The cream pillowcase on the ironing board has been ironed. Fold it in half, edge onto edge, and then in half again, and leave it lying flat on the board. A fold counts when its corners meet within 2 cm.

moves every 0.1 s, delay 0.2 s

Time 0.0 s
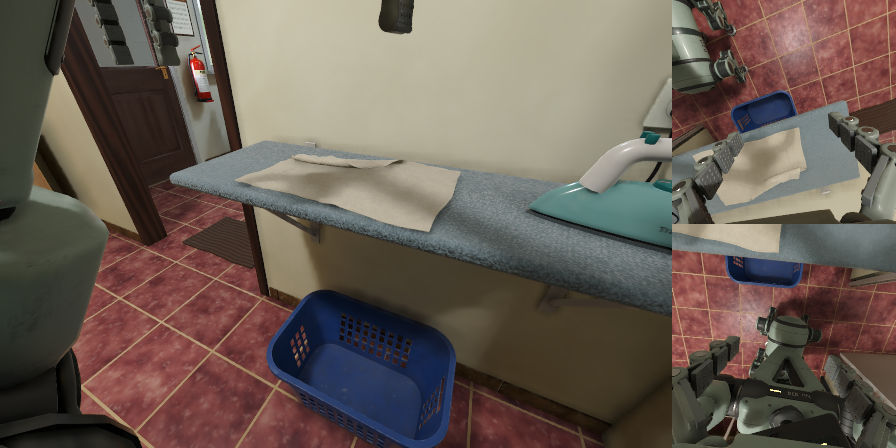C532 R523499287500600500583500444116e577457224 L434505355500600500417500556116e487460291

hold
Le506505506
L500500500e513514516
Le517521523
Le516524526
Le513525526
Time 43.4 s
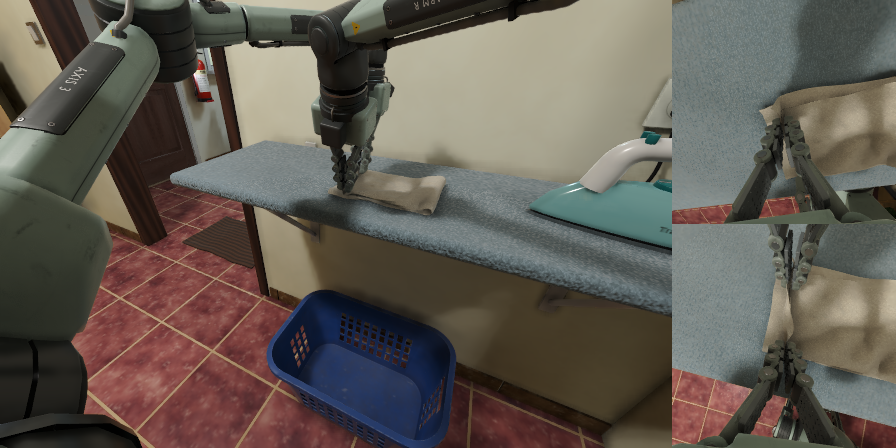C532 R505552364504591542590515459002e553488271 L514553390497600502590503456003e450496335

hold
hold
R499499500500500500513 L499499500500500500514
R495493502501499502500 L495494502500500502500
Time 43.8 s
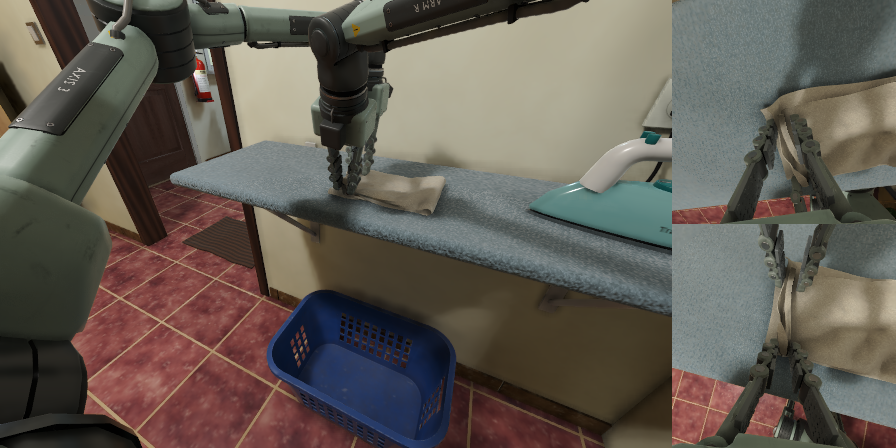C532 R505552364504591542590515459020e553489271 L514553390497600502590503456020e450496335

R490488504503499504500 L490490504501500503500
R488489506504499505500e498496498 L488490506503500505500
R486492506504499506500 L486493506503500506500
R485496506504499506500 L486497506502500504500
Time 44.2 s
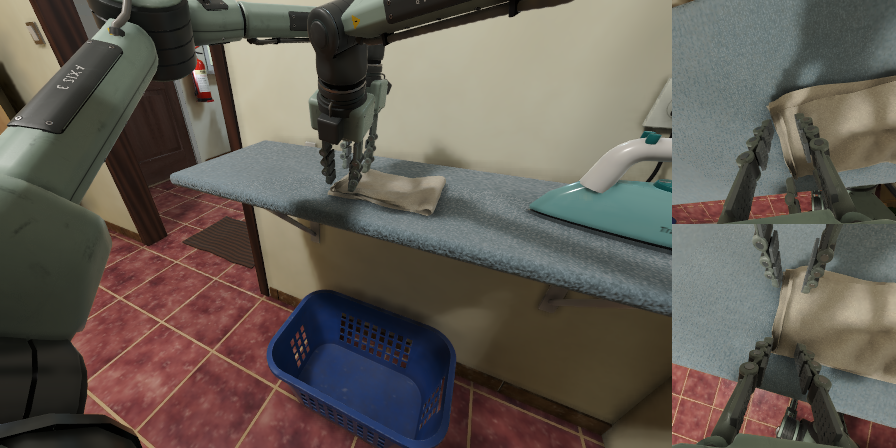C532 R502549366500590544590520460034e553488271 L511550391494600503589507456034e450495334

R486500506504499505500 L486500507501500502500
R489506504504499503500 L488505505
R493510503503499502500 L492510503500500501500
R497511502 L497512502
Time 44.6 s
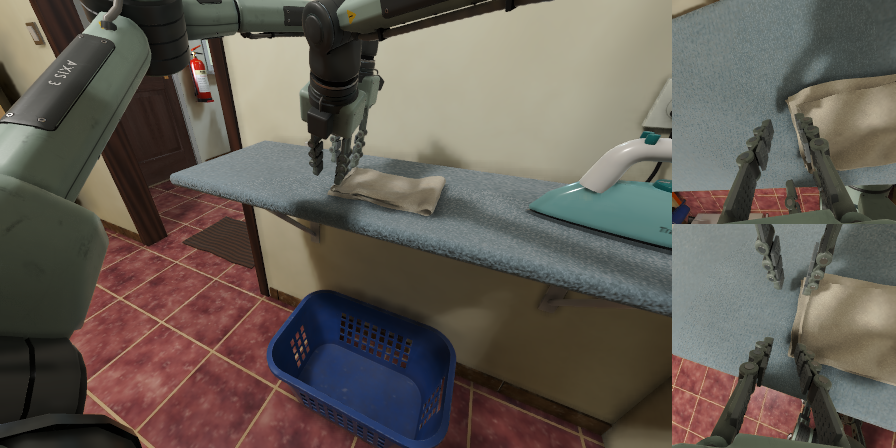C532 R496548368492587550588529463034e553488271 L505549394489599506589512456034e448495334

R499510500 L499510501
R500501500 L500501500
R500491500 L500491500
R501482498 L499481500
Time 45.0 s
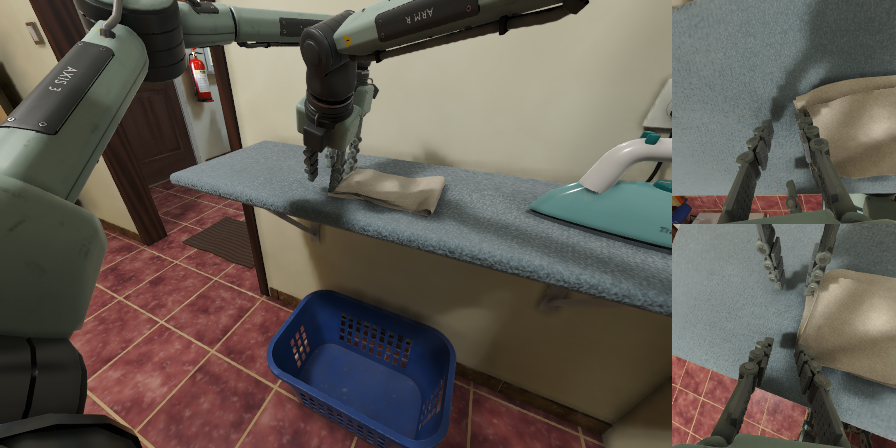C532 R494552369491586551588531464034e553489271 L503553395488599506589513456034e447496335

R502476494 L495476501
R503474487 L488474504
R506474479 L481474506
R508475471 L473476509
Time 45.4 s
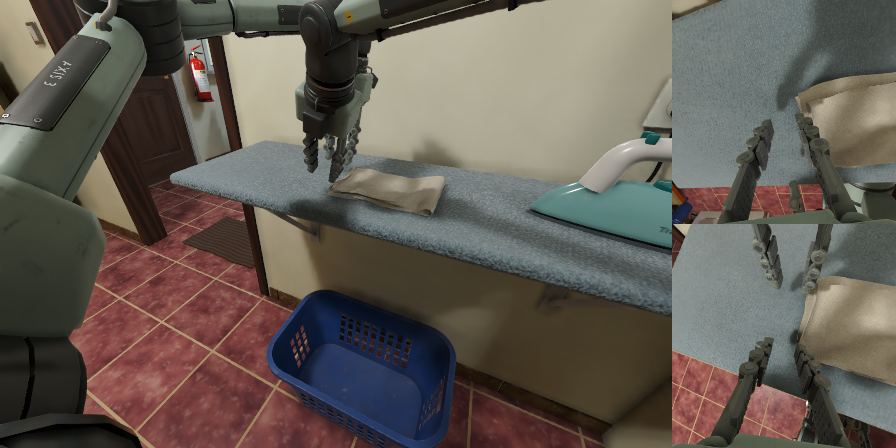C532 R495544367491585551588531464034e555485269 L502545395488599506589513456034e447493333

R510477465e519473474 L467477511
R509480464 L465480511
R508483467 L469483509e491495495
R507487474 L476487508
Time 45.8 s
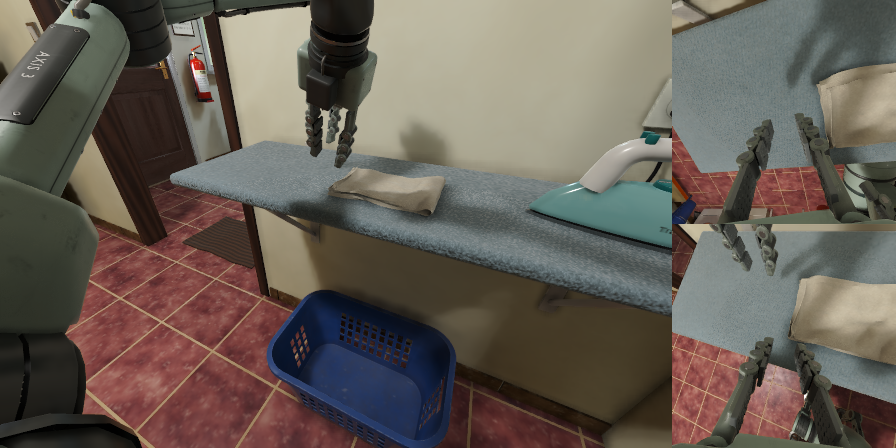C532 R499533353491585552588531464034e563474258 L489534400489599505589513456034e443492332

R505491482 L483491506
R503496491 L491496503
hold
hold
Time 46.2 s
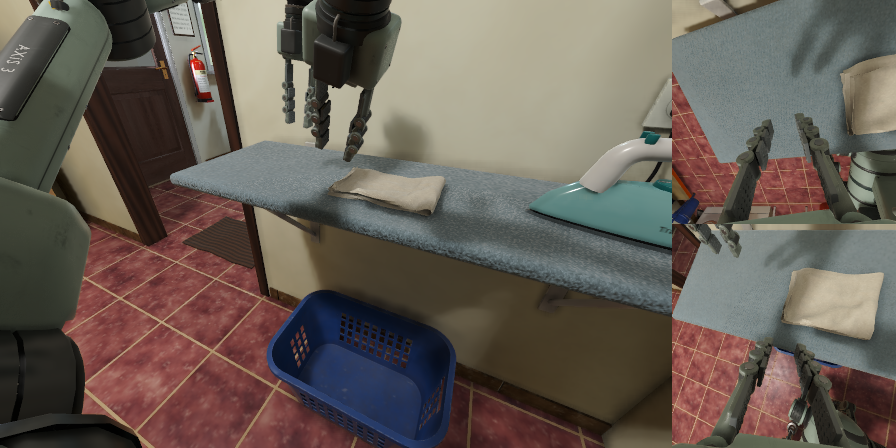C532 R501527343491585552588531464034e567469252 L479529403489599505589513456034e441491331

L501500500
hold
hold
L509504497500500500478
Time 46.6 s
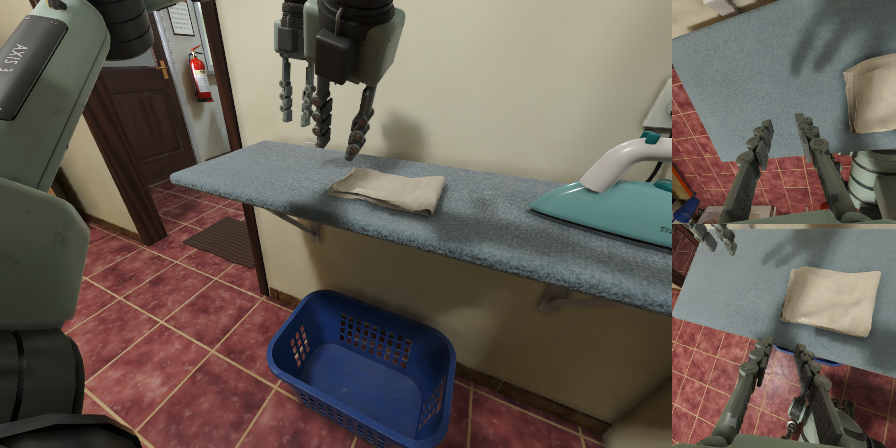C532 R501527343491585551588531464034e567469252 L479529403488599506589513456034e441491331

L520509494500500499500
L532513490
L539516487499500499500
L543518485
